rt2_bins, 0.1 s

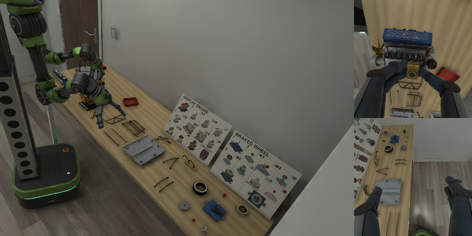R 398 -606 341, 31 -57 -77, -88 -47 -1, 126, tips 0 -75 146, 12 74 147, -12 74 147. L 426 42 195, 0 -8 -100, 93 37 -3, 18, tips 0 17 143, 12 -18 145, -12 -18 146. Base. Camera 185 -1602 1153, 40 69 -60, 91 -39 16

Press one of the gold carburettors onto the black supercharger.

0 129 128 128 128 128 128 0 128 128 128 128 128 128 128 128 128 128 128 131 128 128 128 249 128 128 128 128 128 128 128 128 128 128 128 128
